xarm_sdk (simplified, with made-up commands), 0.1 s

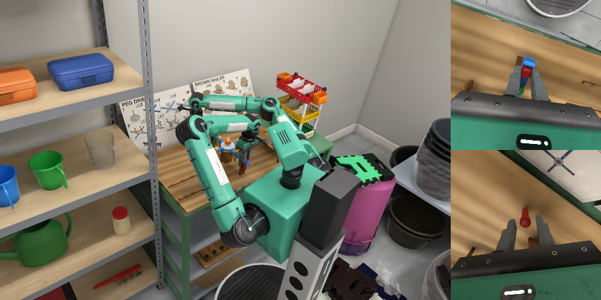R 741 -138 91, 0 1 -100, 57 -82 0, 34. L 392 -152 129, 1 -1 -100, 1 100 -1, 17. Base. Camera -418 921 1166, 53 -60 -60, -71 -70 7
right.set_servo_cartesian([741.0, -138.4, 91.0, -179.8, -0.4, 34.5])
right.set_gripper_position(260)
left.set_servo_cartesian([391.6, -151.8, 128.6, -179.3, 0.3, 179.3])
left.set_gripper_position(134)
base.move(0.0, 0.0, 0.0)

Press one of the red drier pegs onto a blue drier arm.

right.set_servo_cartesian([741.3, -138.7, 89.8, -179.8, -0.4, 34.5])
right.set_gripper_position(0)
left.set_servo_cartesian([392.1, -151.3, 128.7, -179.2, 0.7, 179.3])
left.set_gripper_position(219)
